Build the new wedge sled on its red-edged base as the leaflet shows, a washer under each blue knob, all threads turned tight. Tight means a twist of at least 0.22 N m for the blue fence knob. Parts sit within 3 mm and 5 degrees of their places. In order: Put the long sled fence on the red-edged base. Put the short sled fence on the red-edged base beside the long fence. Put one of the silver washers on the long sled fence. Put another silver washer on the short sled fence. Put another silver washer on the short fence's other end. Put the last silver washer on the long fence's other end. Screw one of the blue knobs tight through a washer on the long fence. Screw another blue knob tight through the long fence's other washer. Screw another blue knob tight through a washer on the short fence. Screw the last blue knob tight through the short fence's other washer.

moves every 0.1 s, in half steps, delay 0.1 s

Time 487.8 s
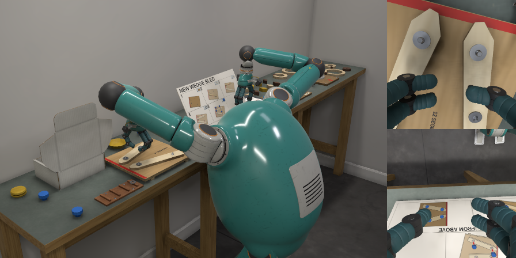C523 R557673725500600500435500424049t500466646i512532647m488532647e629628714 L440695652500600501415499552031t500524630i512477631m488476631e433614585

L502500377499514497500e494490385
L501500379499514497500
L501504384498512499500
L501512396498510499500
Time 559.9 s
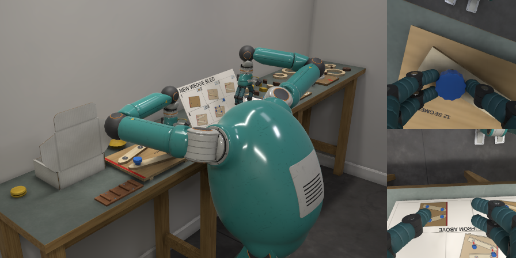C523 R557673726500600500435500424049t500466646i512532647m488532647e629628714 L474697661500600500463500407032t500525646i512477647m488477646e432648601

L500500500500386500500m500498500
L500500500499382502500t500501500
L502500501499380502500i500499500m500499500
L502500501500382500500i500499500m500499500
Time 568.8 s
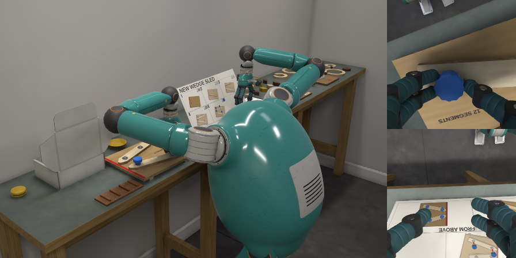C523 R557673725500600500435500424049t500466646i512532647m488532647e629628714 L474698661500600500407500464029t500523645i512476647m488476646e431641600

L499500504500620500500e501500503
L501500503500620500500t500489497
L501500503500618500500m500510498
L501500503501620498500
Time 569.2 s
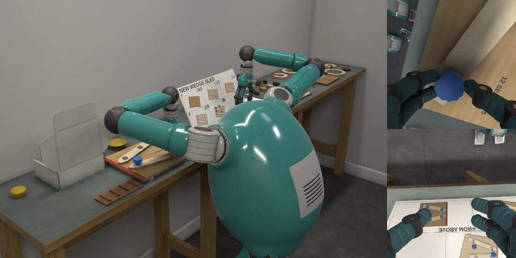C523 R557673725500600500435500424049t500466646i512532647m488532647e629628714 L474698662499600499413500549029t500523645i512477647m488477646e432642601

L502500501501622498500t500490497i500509498m500509498
L502500501500620500500m500508498
L502502501500620500500t500491497i500508498
L503502499501620498500t500492497i500507498m500507498
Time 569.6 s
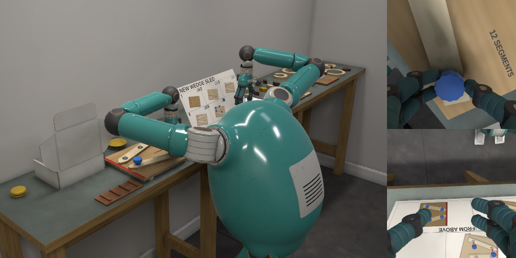C523 R557673725500600500435500424049t500466646i512532647m488532647e629628714 L474698662499600500483500599029t500523645i512477647m488476647e432644601

L503500499501620498500
L501500498500622500500t500492498m500506498
L501502498500622500500t500491497m500507498e501498498
L501502498500618500500t500490497i500507498
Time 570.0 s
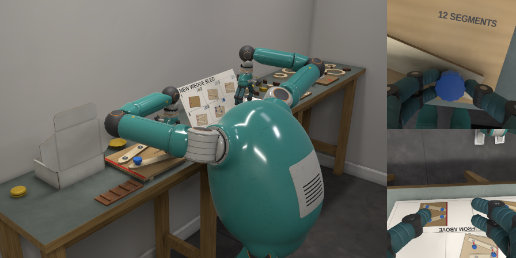C523 R557673726500600500435500424049t500466646i512532647m488532647e629628714 L475698662500600500567500575029t500524645i512477647m488477646e432645601

L501500498500620500500
L501500498501622498500
L499500497501620498500
L499500497500620500500
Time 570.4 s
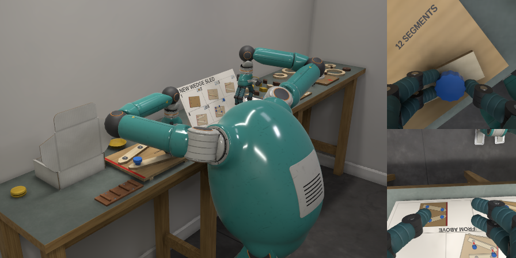C523 R557673726500600500435500424049t500466646i512532647m488532647e629627714 L475698662500600500600500495029t500524645i512477647m488477646e432646601

L499500497500620500500t500489497
L499500497500620500500
L496500499501620498500
L496500499500618500500
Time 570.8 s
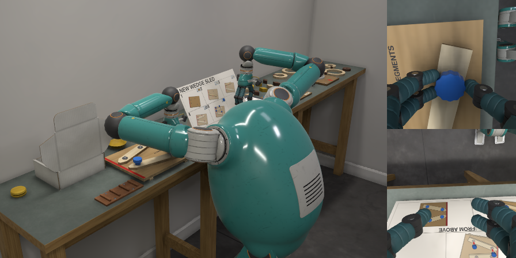C523 R557673726500600500435500424049t500466646i512532647m488532647e629627714 L475698661500600500559500419029t500523645i512477647m488477646e432647601

L496500499500620500500
L497500501500622500500
L497500501500612500500t500493498i500506499m500505499
L497500501500570500500t500498500i500502500m500502500
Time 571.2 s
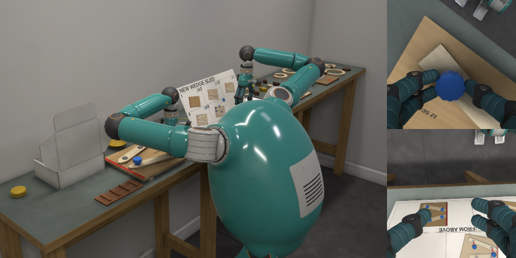C523 R557673725500600500435500424049t500466646i512532647m488532647e629627714 L474698661500600500475500403029t500523645i512477647m488477646e432648601

Lt500501500i500499500m500499500
Lt500502500i500498500m500498500
L500502500500500500500t500503500i500497500m500497500
hold
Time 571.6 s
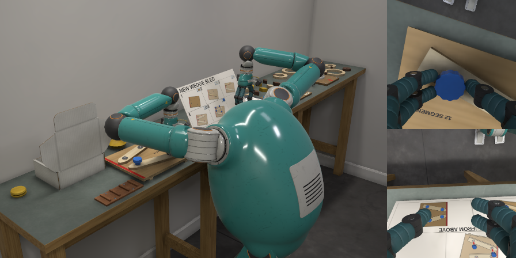C523 R557673725500600500435500424049t500466646i512532647m488532647e629627714 L474698661500600500456500410033t500525646i512475647m488475647e432648601

L500500500m500499500
Lt500501500
L500498500
L498498499t500501500
L498498499501498498500m500499500
L500500500500490500500
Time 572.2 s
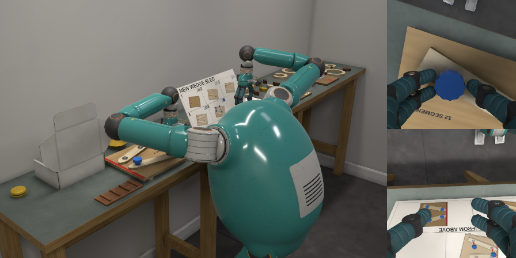C523 R557673725500600500435500424049t500466646i512532647m488532647e629627714 L474698661500600500456500410037t500528646i512473647m488474647e431648601

L502500501500450500500
L503500499500408500500e498490499
L503500499500386500500
L500500500499382502500
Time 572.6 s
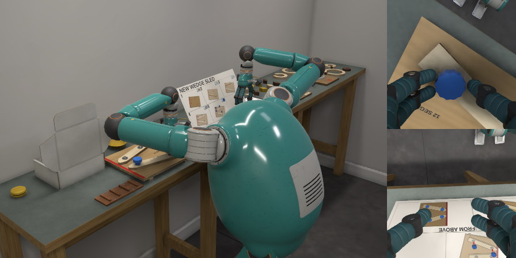C523 R557673726500600500435500424049t500466646i512532647m488532647e629628714 L474698661501600500490500401038t500528646i512473647m488473647e431647600

L499498502499380502500
L502500501500380500500
L502500501500382500500
L501500503500380500500
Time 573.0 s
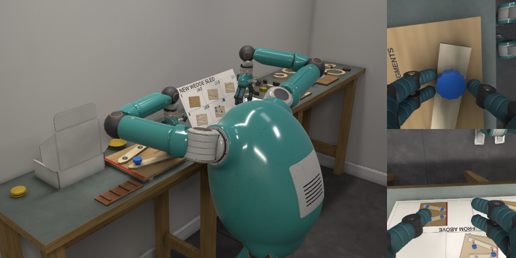C523 R557673725500600500435500424049t500466646i512532647m488532647e629628714 L474698661500600500571500430038t500528646i512473647m488473647e431646601

L501500503499378502500
L499500502499380502500
L499500502500382500500
L499500502500382500500
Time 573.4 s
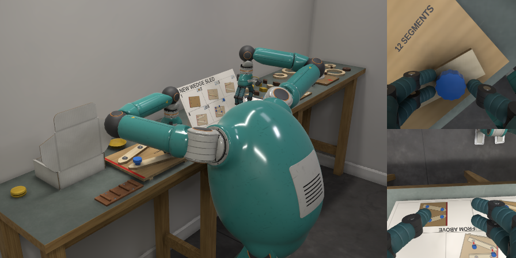C523 R557673725500600500435500424049t500466646i512532647m488532647e629628714 L475698662500600500599500511038t500528646i512473647m488473647e432646601

L500500500499382502500
L500500500499380502500e502488501
L497500501500380500500
L497500501500382500500
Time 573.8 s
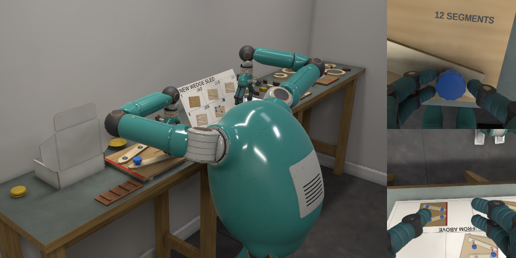C523 R557673725500600500435500424049t500466646i512532647m488532647e629628714 L474698662499600500554500584038t500528646i512473647m488473647e432645601

L498502499500382500500
L498500499499380502500
L498500499499378502500
L498500499500380500500
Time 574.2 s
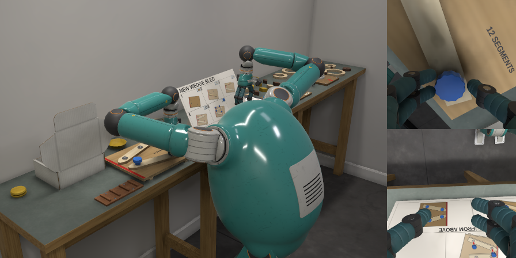C523 R557673725500600500435500424049t500466646i512532647m488532647e629627714 L474698662500600500469500595038t500528646i512473647m488473647e432644601

L498500499500380500500
L499500497500380500500e499488497
L501500498500380500500
L501500498500380500500t500495500i500505500m500504500
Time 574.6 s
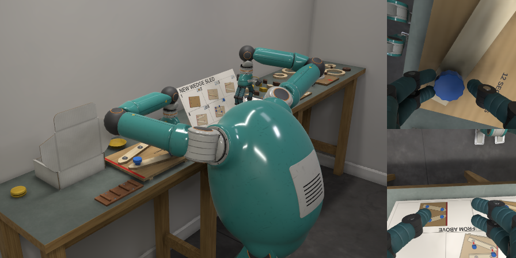C523 R557673725500600500435500424049t500466646i512532647m488532647e629628714 L474698662500600500407500536038t500528646i512473647m488473647e431642600

L501500498500382500500m500505500
L501500498499390502500m500505500
L500500500497430501500t500497499i500503499m500503499
L497500501500484500500t500494497i500506498m500505498
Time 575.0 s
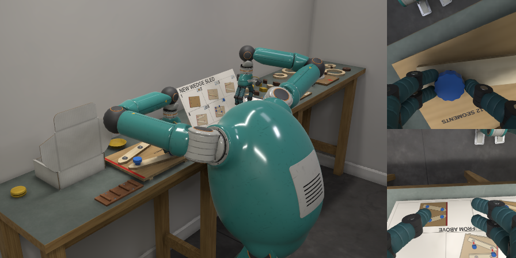C523 R557673725500600500435500424049t500466646i512532647m488532647e629628714 L474698661500600500412500452031t500524646i512476647m488475647e431641600

L497500501501546498500
L497500501501592498500t500492498i500507498m500507499
L499500502500614500500t500490497i500510497m500508498
L499500502500620500500t500489497i500511497m500510498
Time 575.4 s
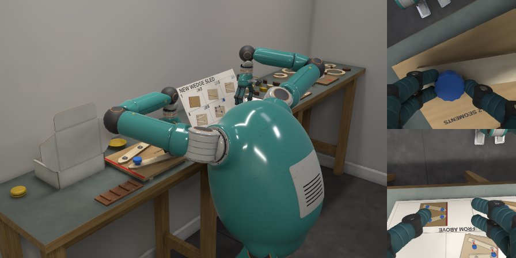C523 R557673725500600500435500424049t500466646i512532647m488532647e629628714 L474698661501600500403501474029t500523645i512477647m488476646e431642600

L499500502500620500500t500491498i500509498m500508498
L499500502500622500500t500494498i500507498m500506498e500500500
L500500500500622500500t500495499m500505499
L502500501501620498500i500506499
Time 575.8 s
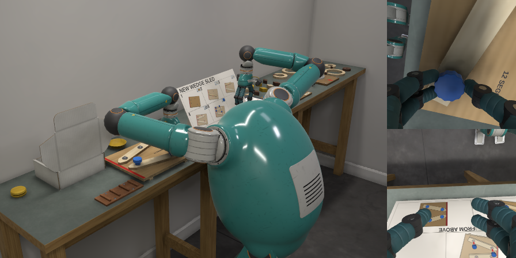C523 R557673725500600500435500424049t500466646i512532647m488532647e629628714 L474698662500600499419500559028t500522645i512477647m488477647e432643601

L502500501501620498500
L500500500500620500500t500495499i500505499m500504499
L500500500500620500500t500496499m500503499
L501500498500620500500i500504499
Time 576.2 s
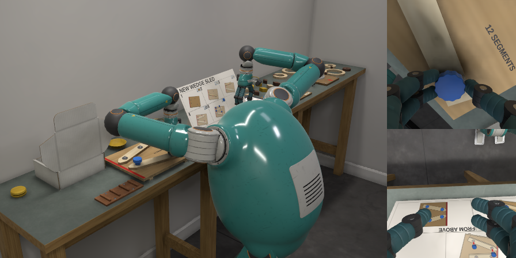C523 R557673725500600500435500424049t500466646i512532647m488532647e629628714 L474698662500600500494500600029t500523645i512478647m488477647e432644601

L501502498501620498500
L501502498501620498500t500496499i500503499m500502500
L501500498500622500500
L501500498500622500500e500498500
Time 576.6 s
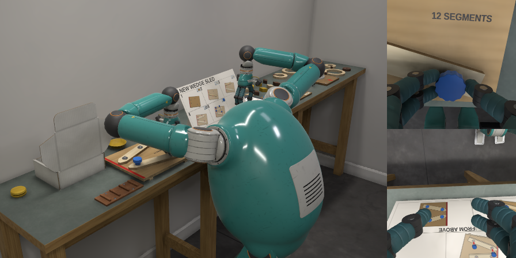C523 R557673725500600500435500424049t500466646i512532647m488532647e629628714 L474698662500600500574500567029t500524646i512478647m488477647e432646601

L501502498500622500500t500494499i500504499m500503499
L499502497500620500500
L499500497500618500500t500497499i500503499m500501499
L499500497501620498500
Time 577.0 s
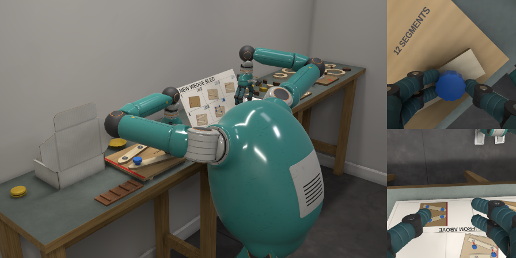C523 R557673725500600500435500424049t500466646i512532647m488532647e629628714 L475698662500600500599500484029t500524646i512478647m488477647e432646601

L499502497501620498500t500496499
L497500497500620500500t500495499i500504499m500503500
L496500499500620500500t500493498i500506498m500505499
L498500499500620500500t500493498
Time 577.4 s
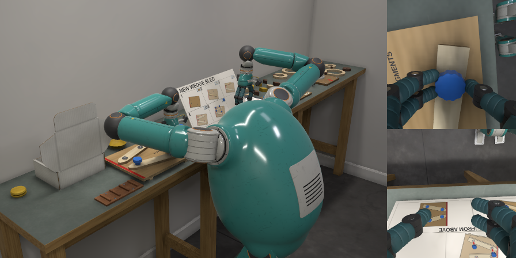C523 R557673725500600500435500424049t500466646i512532647m488532647e629628714 L474698661500600500550500413030t500523646i512477647m488477646e431647600

L498500499500620500500
L497500501500612500500t500495499i500504499m500503499
L497500501500572500500t500499500i500502500m500501500
Lt500501500i500499500m500499500
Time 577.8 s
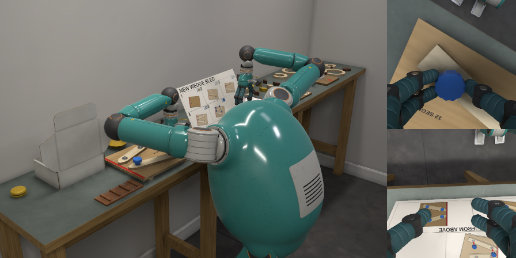C523 R557673725500600500435500424049t500466646i512532647m488532647e629628714 L474698661500600500466500406029t500523645i512477647m488477647e431648600

Lt500502500i500498500m500498500
Lt500503500i500497500m500497500
Lt500503500i500497500m500497500
Lm500498500
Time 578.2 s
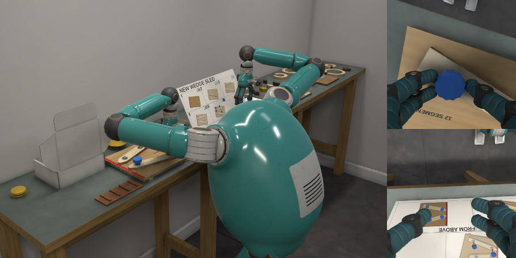C523 R557673725500600500435500424049t500466646i512532647m488532647e629628714 L474698661500600500456500410033t500525646i512475647m488475647e431648600

Lt500502500
L501498498
hold
L500498500500498500500
L500498500500490500500e500492500
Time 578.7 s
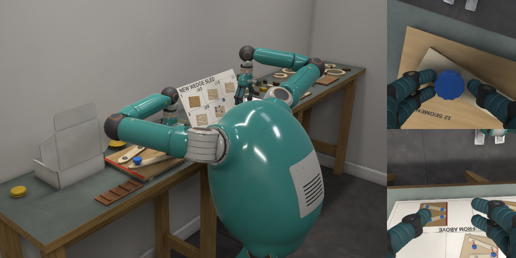C523 R557673725500600500435500424049t500466646i512532647m488532647e629628714 L474698661500600500456500410038t500528646i512473647m488473647e431648600

L502498501500450500500e499490497
L503500499500408500500
L501502498500388500500
L500502500500382500500
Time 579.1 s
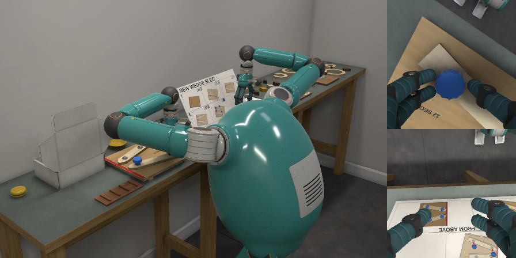C523 R557673725500600500435500424049t500466646i512532647m488532647e629628714 L474698661500600500491500400038t500528646i512473647m488473647e431647600

L502500501500380500500
L502500501500382500500
L502500501500382500500
L501500503500378500500
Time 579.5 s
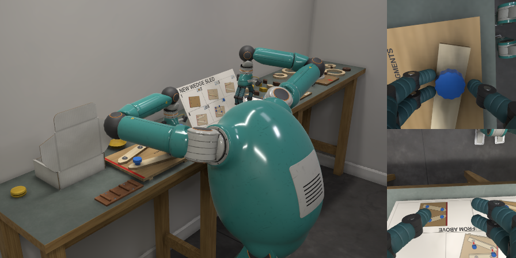C523 R557673725500600500435500424049t500466646i512532647m488532647e629628714 L474698661500600501570500429038t500528646i512473647m488473647e431647600

L501500503500378500500e501490503
L499500502500382500500
L499498502499382502500
L499500502499380502500
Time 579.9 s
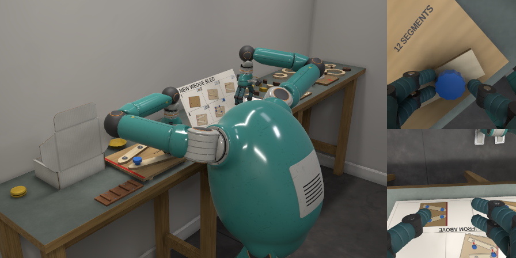C523 R557673725500600500435500424049t500466646i512532647m488532647e629628714 L475698662500600501599500511038t500528646i512473647m488473647e431645600

L499500502500380500500
L497500501500382500500
L497500501500380500500
L498500499500378500500
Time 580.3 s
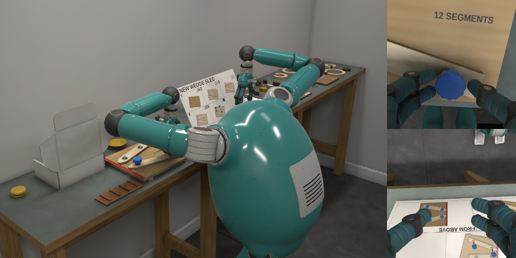C523 R557673725500600500435500424049t500466646i512532647m488532647e629628714 L474698662500600500555500584038t500528646i512473647m488473647e432645601

L498500499500380500500e501488498
L498500499500382500500
L498500499500380500500
L498502499498380499500t500495500i500505500m500504500
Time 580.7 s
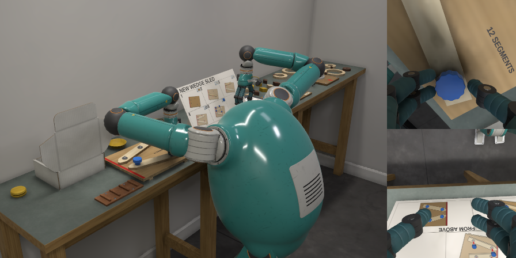C523 R557672725499600500435500424049t500466646i512532647m488532647e629627714 L474698662500600500469500595038t500528646i512473647m488473647e432643600

L500500500497380501500t500494500i500506500m500505500
L501498498499390502500t500494500i500506500m500505500
L500498500500432500500t500494500i500506500m500500499
L498500499500476500500t500494498i500505498m500504499
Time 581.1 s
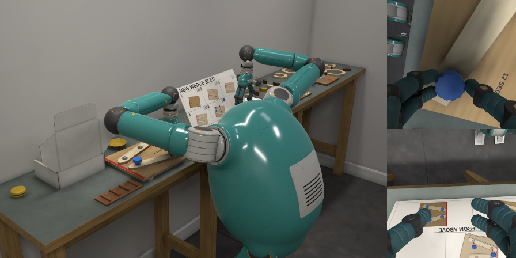C523 R557673725500600500435500424049t500466646i512532647m488532647e629627714 L474698662500600499407500538031t500524646i512477647m488476647e432642600

L500500500500496500500t500485494i500512495m500512496
L500500500t500482492i500515494m500515495
Lt500483493m500514496
Lt500482493i500515495m500515496
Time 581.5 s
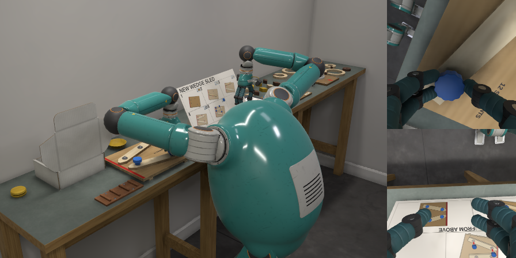C523 R557673726500600500435500424049t500466646i512532647m488532647e629627714 L474698662500600499404500527027t500522645i512478647m488477646e432642600

hold
Li500516495
Lt500481493
L500498500t500481492m500516495
Lt500480492i500517494
Lm500517495
hold
Lt500479491i500518494
L500500500500518500500t500478491m500518494
L499506502500554500500i500519493
L499512502500580500500t500477490
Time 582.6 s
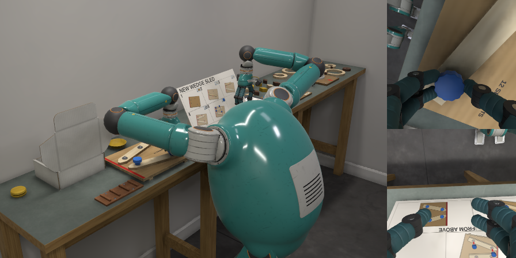C523 R557673725500600500435500424049t500466646i512532647m488532647e629627714 L474698662500600500407500538027t500522645i512478647m488477646e431642600

L500516500500588500500t500476490i500520493m500519494
L500516500500588500500
L500516500500588500500
L500516500498588499500
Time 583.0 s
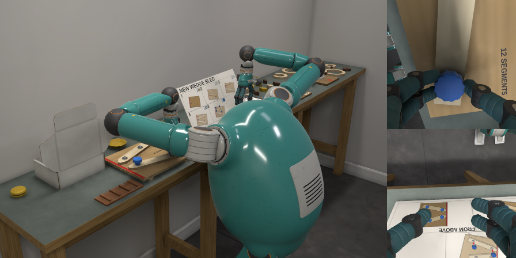C523 R557673725500600500435500424049t500466646i512532647m488532647e629627714 L474698662500600500449500586026t500521645i512478646m488477646e432644600

L500516500498588499500
L500516500500588500500
L498516499500590500500
L498516499500590500500
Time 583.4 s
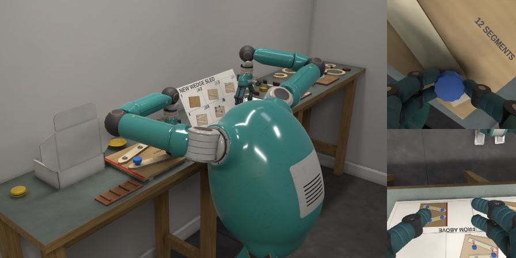C523 R557673725500600500435500424049t500466646i512532647m488532647e629627714 L474698662500600500511500599026t500521645i512478646m488477646e432645601

L498514499500588500500
L498516499500588500500
L498516499500588500500
L498516499498588499500
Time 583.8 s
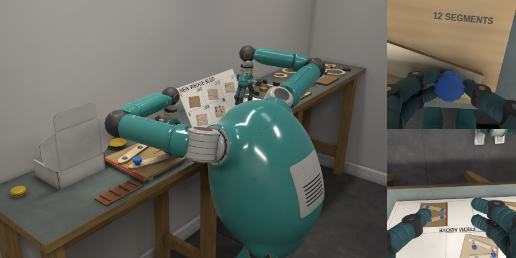C523 R558673725500600500435500424049t500466646i512532647m488532647e629627714 L474698662500600501570500571026t500521645i512479646m488477646e432645601

L498516499498580499500
L496514499500568500500
L496516499500558500500
L496516501498556499500
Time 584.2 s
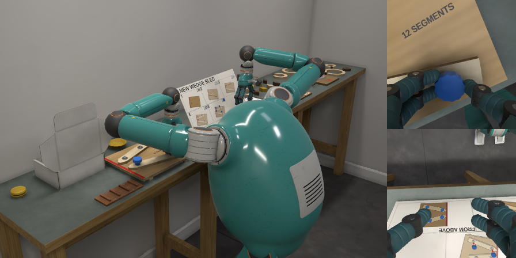C523 R558673725500600500435500424049t500466646i512532647m488532647e629627714 L475698662500600501597500524026t500522645i512479646m488477646e432646601

L496516501498554499500
L496516501500554500500
L496516501500554500500
L496516501498554499500
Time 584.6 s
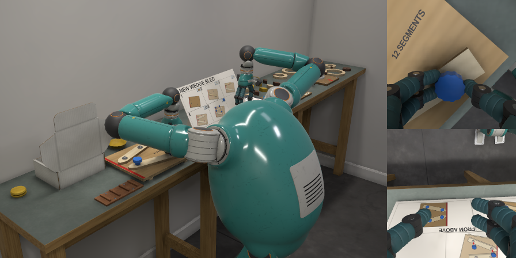C523 R558673725500600500435500424049t500466646i512532647m488532647e629627714 L475698662499600501599501483026t500522645i512479646m488478646e432646601

L496516501498554499500
L497516501498554499500
L497516501500554500500
L497516501501554498500
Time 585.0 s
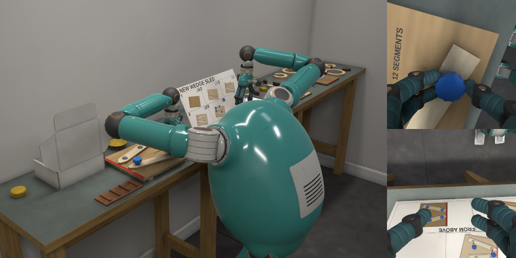C523 R557673725500600500435500424049t500466646i512532647m488532647e629627714 L475698662500600501584501446026t500522645i512479646m488478646e432647601

L497516501499554497500
L497516501498554499500
L497516501498554499500
L497516501500554500500
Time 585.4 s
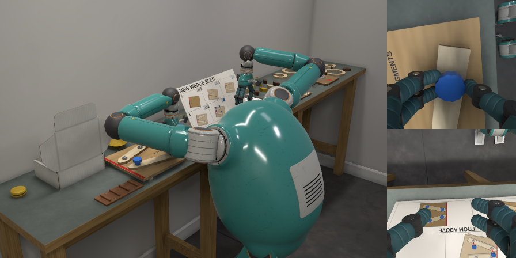C523 R557673725500600500435500424049t500466646i512532647m488532647e629627714 L475698661500600501557501418026t500522645i512479646m488478646e431647601

L497516501500548500500
L497516501498532499500
L497518501498522499500
L497516501498520499500
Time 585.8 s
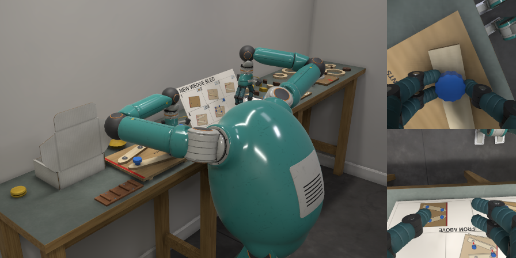C523 R557673725500600500435500424049t500466646i512532647m488532647e629627714 L475698661500600501531501405026t500522645i512479646m488478646e431647600

L497516501498520499500
L497516501500520500500
L497516501500520500500
L499500502500500500500
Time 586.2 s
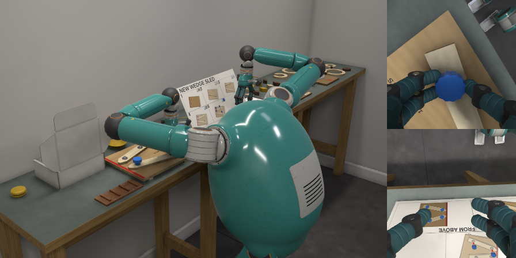C523 R557673725500600500435500424049t500466646i512532647m488532647e629627714 L475698661500600501517501402026t500522645i512479646m488478646e431648600

hold
hold
hold
hold
hold
